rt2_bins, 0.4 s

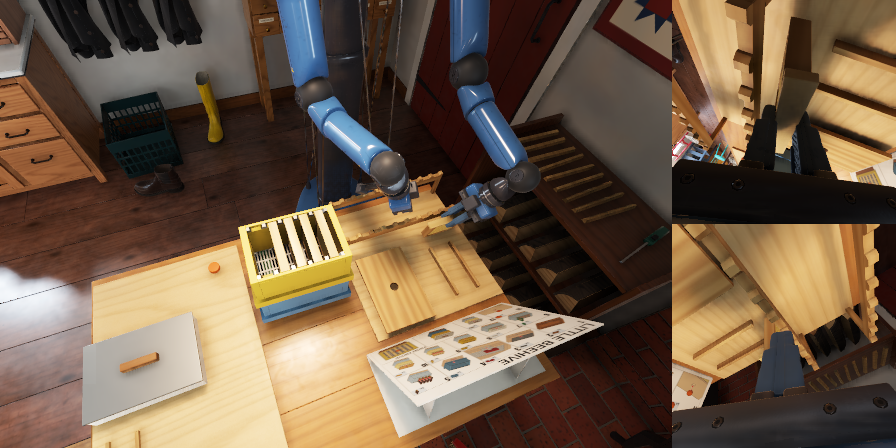R 479 -37 176, -5 44 -90, -94 29 19, 0. L 528 89 124, -20 -51 -84, 97 0 -23, 19. Base. Camera 920 -437 921, -51 22 -83, 35 93 4

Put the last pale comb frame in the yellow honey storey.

0 85 77 133 106 123 73 254 144 107 172 132 123 163 255 128 128 128
